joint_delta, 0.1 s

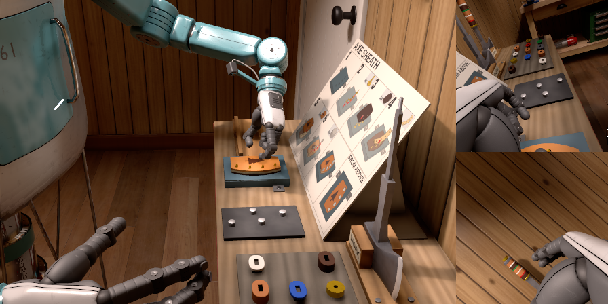R joints -22 41 -3 116 7 15 119, 416 -239 253, 45 89 9, 89 -45 5, 96, tips 15 -12 123, 21 106 124, 4 106 125. L joints 23 49 -24 76 96 -74 -52, 402 330 69, -31 -22 -92, -59 81 0, 29, tips 17 -16 107, 16 -77 109, 7 -43 74. Torso joints 356. Base. Camera 584 -595 552, -22 86 -45, 97 25 -1

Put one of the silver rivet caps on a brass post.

L411524533596488628650487t501491499i501510499m500500500 B500500500
